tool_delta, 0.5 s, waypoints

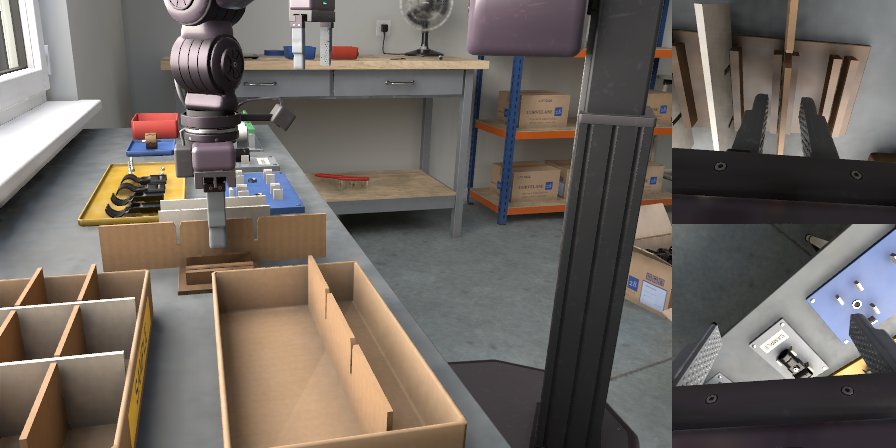R -44 66 1217, 0 100 0, -39 0 -92, 110. L -147 251 714, 0 100 0, 21 0 -98, 26. Base. Camera 298, 0 31 95, 100 -1 0

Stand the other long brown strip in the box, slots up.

R500500500500500500500 L501499498500500500474 B500500500
